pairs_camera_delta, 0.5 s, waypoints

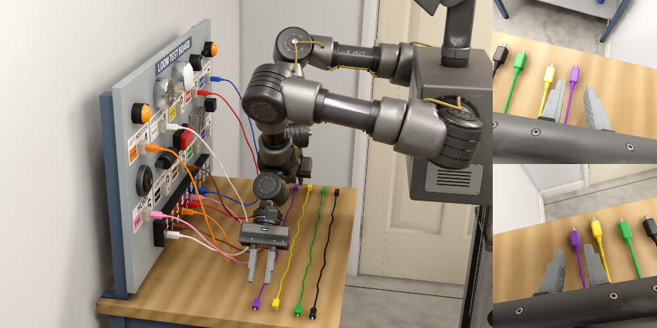R 142 48 2056, 13 43 89, 98 8 -18, 27. L 29 256 1559, -14 94 -32, -98 -8 19, 27. Base. Camera 890, 0 -92 -39

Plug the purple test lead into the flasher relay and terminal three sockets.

R: position x=+7 y=+20 z=+42 | L: position x=-7 y=+45 z=-14 | base forward=+0 left=+0 turn_left=+0.0
